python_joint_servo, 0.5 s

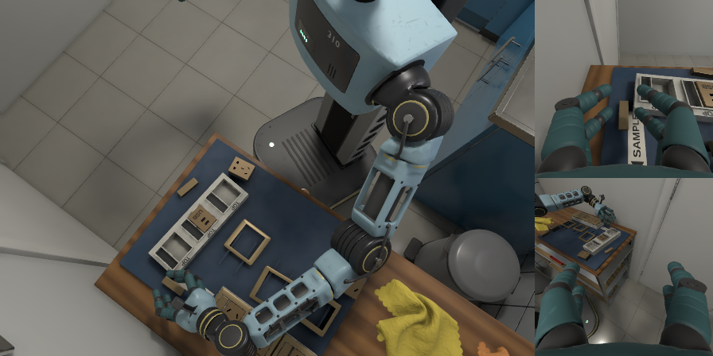R joints -11 42 54 133 -71 94 -121, 359 -299 299, 52 70 -49, 82 -57 5, 112, tips 19 -66 131, 19 66 131, -19 66 131, -19 -66 131. L joints 42 33 -21 57 93 -73 16, 636 238 83, 37 -77 -52, -90 -44 0, 32, tips 19 24 131, 19 -23 131, -19 -24 131, -19 24 131. Torso joints 627. Base. Camera 463 343 987, -15 -23 -96, -86 51 2
right.servo_j([-0.187, 0.741, 0.937, 2.328, -1.239, 1.633, -2.109])
right.gripper.move(0.112)
right.move_thumb(0.019, -0.066, 0.131)
right.move_index(0.019, 0.066, 0.131)
right.move_middle(-0.019, 0.066, 0.131)
right.move_ring(-0.019, -0.066, 0.131)
left.servo_j([0.740, 0.573, -0.362, 0.997, 1.623, -1.267, 0.282])
left.gripper.move(0.032)
left.move_thumb(0.019, 0.024, 0.131)
left.move_index(0.019, -0.023, 0.131)
left.move_middle(-0.019, -0.024, 0.131)
left.move_ring(-0.019, 0.024, 0.131)
torso.move(0.627)
base.move(0.000, 0.000, 0.000)

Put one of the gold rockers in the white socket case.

right.servo_j([-0.186, 0.742, 0.936, 2.328, -1.239, 1.633, -2.109])
left.servo_j([0.740, 0.547, -0.367, 0.944, 1.617, -1.253, 0.234])
left.move_index(0.019, -0.024, 0.131)
